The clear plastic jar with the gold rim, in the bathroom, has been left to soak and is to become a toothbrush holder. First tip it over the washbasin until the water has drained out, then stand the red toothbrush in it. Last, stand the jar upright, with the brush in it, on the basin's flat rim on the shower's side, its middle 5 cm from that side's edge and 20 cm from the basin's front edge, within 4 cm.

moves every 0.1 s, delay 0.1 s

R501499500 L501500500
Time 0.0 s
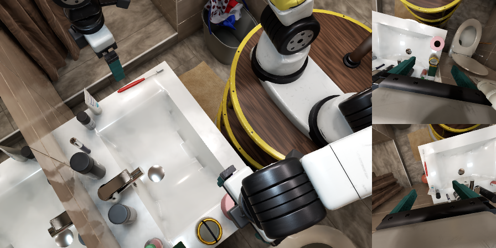C573 R454669345500600500558500418110e535583375 L530658255500600500558500418110e611578290

L500503500499499501500
L499508501497497502500
L498515502494494504500
L496522502491491506500
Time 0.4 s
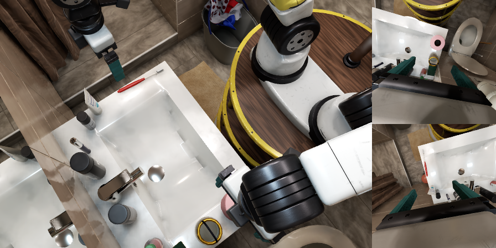C573 R454669344500600500558500418110e535583375 L530659255499600498560499420110e611578291

L496526502489489507500
L495527502489489508497
L495527502489489508500
L495527501489488508500
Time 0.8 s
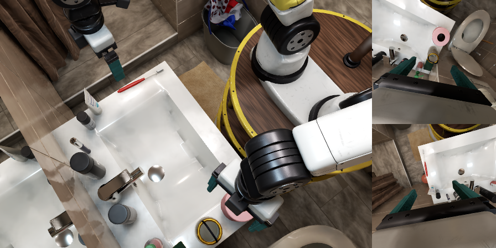C573 R454669344500600500558500418110e535583375 L527672256490597480573494432107e614577293

L495527501489488508500
L496527502489488508500
L496527502489488508500
L496527502489489508500
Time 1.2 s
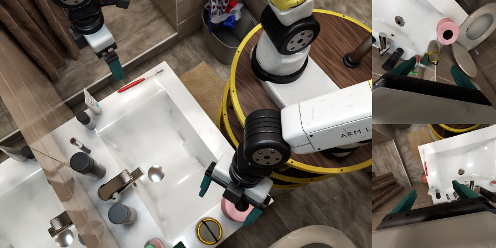C573 R454669344500600500558500418110e534583375 L525684256484591462585493447107e612577294

L496527502489489508500
L496527502488488508497
L496528499489488508500
L496530494489489508500
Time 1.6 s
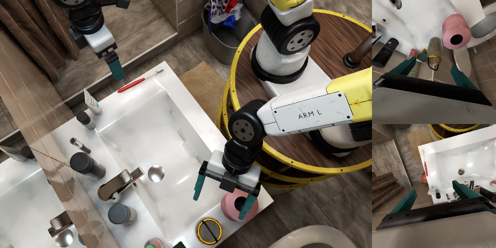C573 R454669344500600500558500418110e535583375 L522697257482581444593495464107e600579293

L497527490491491507500
L498522490493493505500
L499513492496496503500
hold
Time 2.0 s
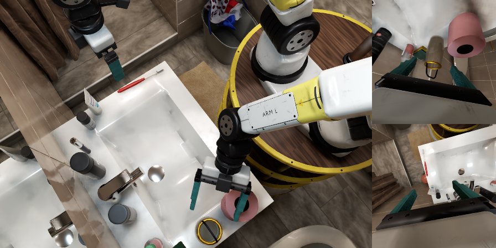C573 R453669344500600500558500418110e535583375 L521708253484572433597499476104e581584293

hold
L502499500
hold
hold
L502499500
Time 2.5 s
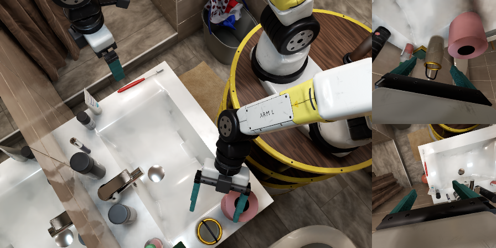C573 R454669345500600500558500418110e535583375 L521708253483572432597500476104e579585293

hold
hold
L501501499
L500506494
L499513487
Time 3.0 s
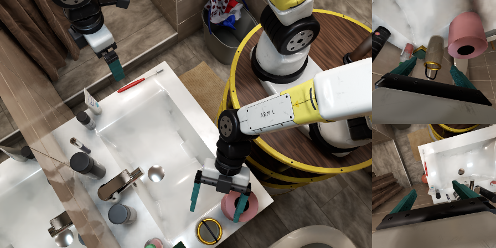C573 R454669345500600500558500418110e535583375 L521708252483572432597500476104e579585292

L497520480
L496525476
L495526477
L496523479
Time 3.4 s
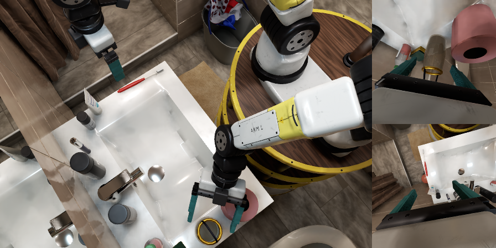C573 R454669344500600500558500418110e535583375 L519717245484572433597500476104e572590288

L497517483
L499512488
L500506493
hold
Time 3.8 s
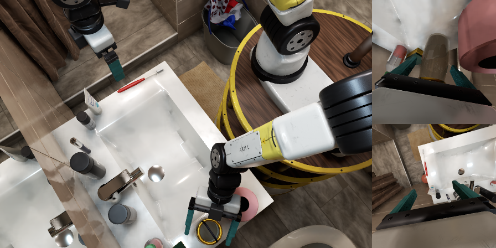C573 R454669344500600500558500418110e535583375 L517725237484572432597500476104e565596284

hold
L501499501500499500496
hold
hold
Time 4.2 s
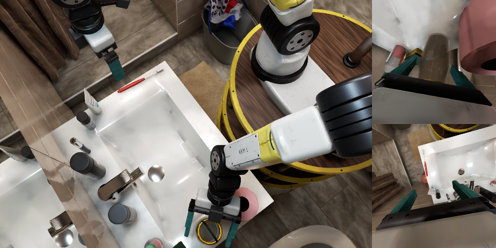C573 R454669345500600500558500418110e535583375 L517726236484572432597500477104e564596283

hold
L501500500500501500496
hold
L501499500500500501496
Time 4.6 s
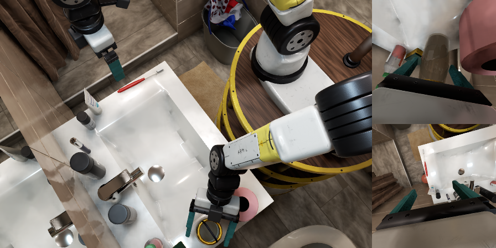C573 R454669344500600500558500418110e535583375 L517726236484572432597499476096e564596283

hold
L501499500500500500496
hold
L501500500500500500496
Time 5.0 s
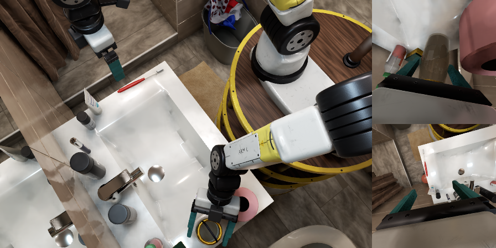C573 R454669345500600500558500418110e535583375 L517726236483572432597500476088e564596283

hold
L502499500500500500496
hold
L501499500500500500496
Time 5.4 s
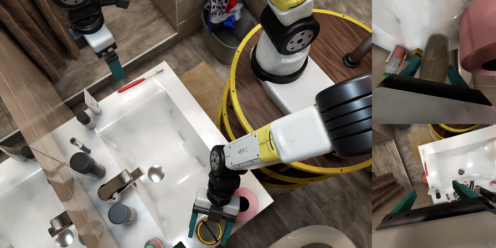C573 R454669344500600500558500418110e535583375 L517726236484572432597500476080e564596283

L501500500
L501500500500500500496
hold
hold
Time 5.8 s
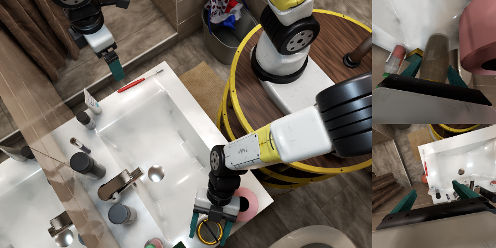C573 R454669345500600500558500418110e535583375 L517726236484572432597500476075e564596283

hold
L501490500500500500496
L500482503
L496480514499504496500
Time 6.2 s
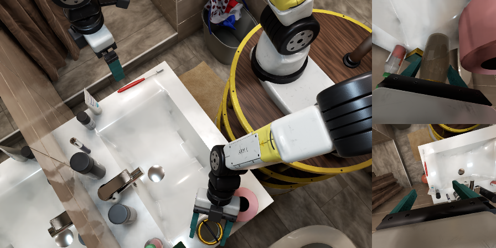C573 R454669344500600500558500418110e535583375 L517725236484572433597499476075e565595283

L491482525498508492500
L488487533497510489500
L487493537496511488500
L487496537496511488500
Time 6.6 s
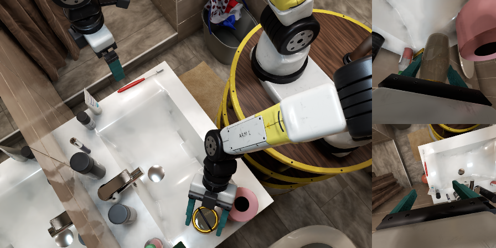C573 R454669345500600500558500418110e535583375 L513717246485572432594488467075e568592289

L488496535497510488500
L491496527498508491500
L494497518499506494500
L497499509499503497500
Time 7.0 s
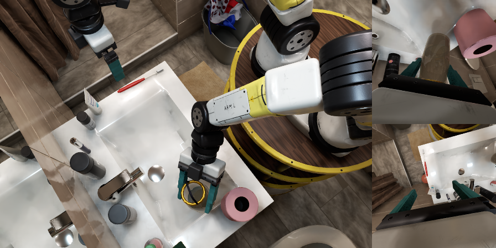C573 R453669345500600500558500418110e535583375 L508716260487571431585472455075e564593296

hold
hold
hold
L501499501500502497500
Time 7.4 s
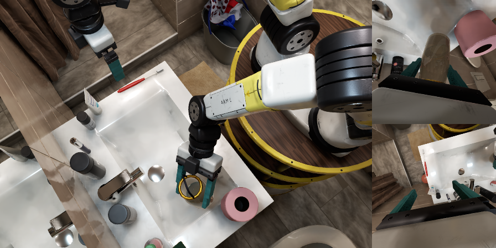C573 R453669345500600500558500418110e535583375 L507716263487571431582468452075e562594297

L501499502499505494500
L500500503497509491500
L500500504497511488500
L499500504497512486500
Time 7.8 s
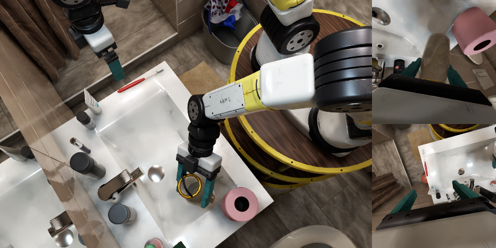C573 R454669345500600500558500418110e535583375 L507716264488571430577463449075e562594297

L499501504496512486500
L500501505496512487500
L500501505497512487500
L499501505497512486500
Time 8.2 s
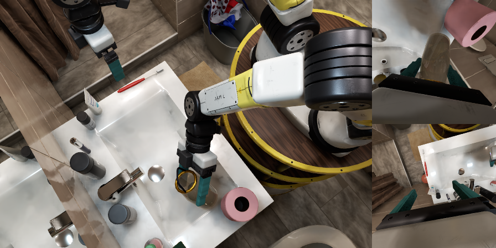C573 R453669345500600500558500418110e535583375 L506717266489569428555444438075e559596299

L499501505496512486500
L499501505496513486500
L500500504497513486500
L500500504497512486500
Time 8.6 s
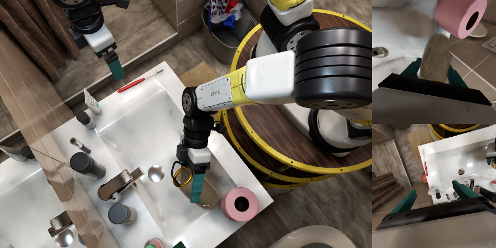C573 R453669345500600500558500418110e535583375 L505718268490567427529431433075e556598300

L500501504496512486500
L499501505496512486500
R502501501500500500495 L499500505496512486500
R505508504 L499500504495511486500
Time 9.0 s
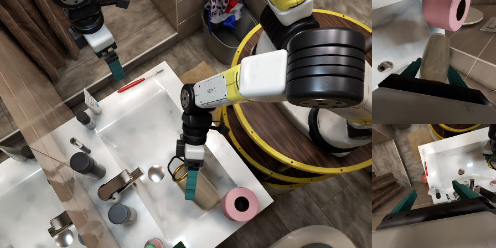C573 R453669345500600500558500418110e535583375 L504718270491565425501425434075e554600301

R508516508500501500483 L500500503493510486500
R512528514500502500500 L500500503492510486500
R515537518500503501476 L500500502492509486500
R517542520500503501500 L500500502491508486500
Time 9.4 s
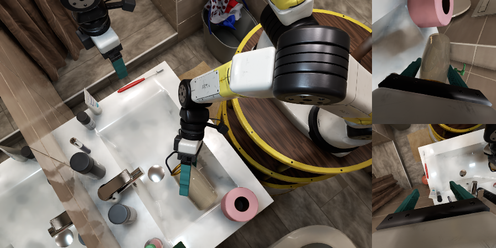C573 R455675347500600500557500418094e536583377 L504719271492561421477422442075e550603304

R518544521500503500487 L501499501490507486500
R518544521500503500500 L501499501488507487500
R518543520500502500488 L500499501487506487500
R517543521500502500500 L500498501487505487500
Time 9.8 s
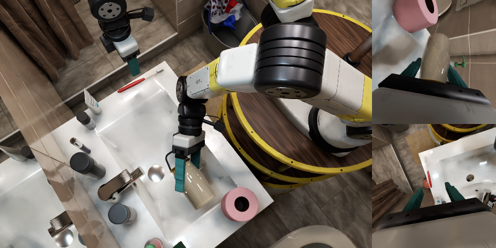C573 R462694356500600500553500415067e536583379 L503719272494551414454422457075e544609310

R517544521500503500488 L501498500487505488500
R517543521500503500500 L501498500486505488500
R516543519500503501497 L501498500486504488500
R512543514 L500498500486504489500
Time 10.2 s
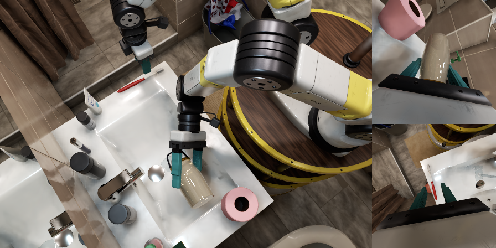C573 R469714365500600500550499413043e531585380 L503718272495534406436426477075e538617317

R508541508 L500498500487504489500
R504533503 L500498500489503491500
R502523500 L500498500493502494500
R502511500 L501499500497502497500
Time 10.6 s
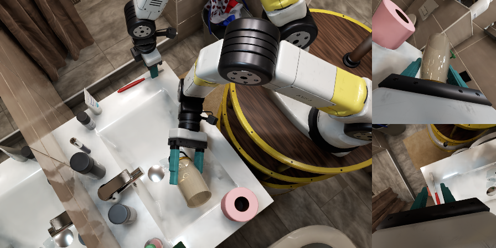C573 R473732371500600500548500412040e520591379 L502718272493515401423436495075e533626324

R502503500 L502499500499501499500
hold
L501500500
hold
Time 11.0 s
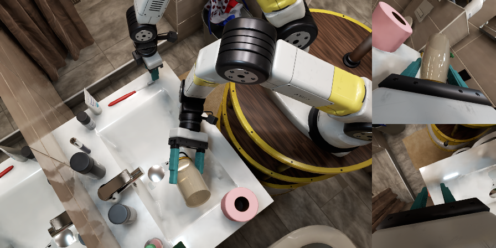C573 R474737371500600500548500412040e518593378 L502718272492511401421439500075e532627325

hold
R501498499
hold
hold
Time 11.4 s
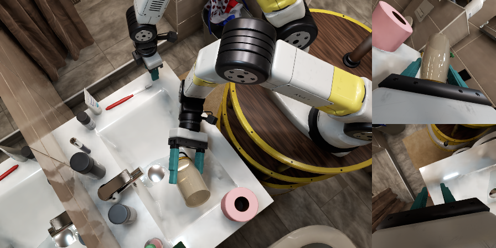C573 R474737371500600500548500412040e518593378 L502718273492511401421439500075e532627325

hold
R498499493
R493500485
R486500475500499500500
